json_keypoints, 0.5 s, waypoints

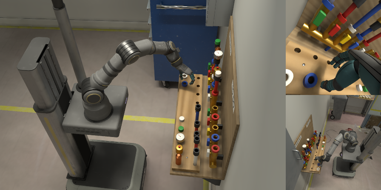R 488 262 86, 3 -2 -100, 88 -47 3, 46, tips 13 10 105, 20 68 106, 5 68 105. Base. Camera 516 -925 1348, -15 64 -76, 99 15 -7
{"arm": {"points": [485.1, 264.7, 205.7, 459.1, 277.2, 84.6, 517.3, 246.4, 86.9], "thumb": [12.8, 9.8, 104.7], "index": [19.7, 68.3, 105.6], "middle": [5.2, 68.3, 105.1]}, "base": [0.0, 0.0, 0.000]}

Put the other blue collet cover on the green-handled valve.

{"arm": {"points": [473.8, 286.5, 170.4, 447.9, 299.1, 49.4, 506.0, 268.4, 51.6], "thumb": [12.9, 10.3, 104.7], "index": [19.7, 68.5, 105.6]}, "base": [0.1, -0.2, 0.000]}
